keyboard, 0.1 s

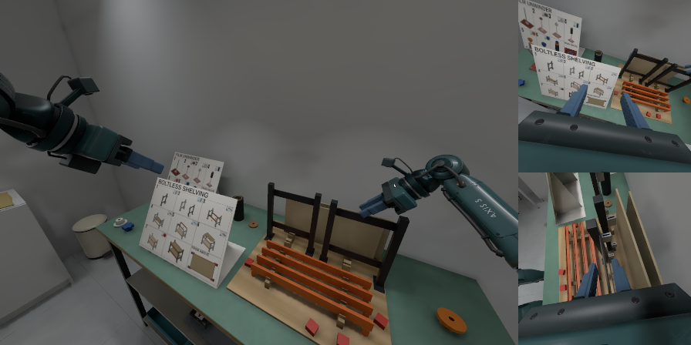R 323 310 444, -58 75 32, 48 0 88, 26. L -241 126 343, 31 64 70, 91 0 -41, 60. Base. Head 12 23. Camera 579, 0 38 92, 100 0 0

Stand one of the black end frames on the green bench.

R> a5 f7 w3
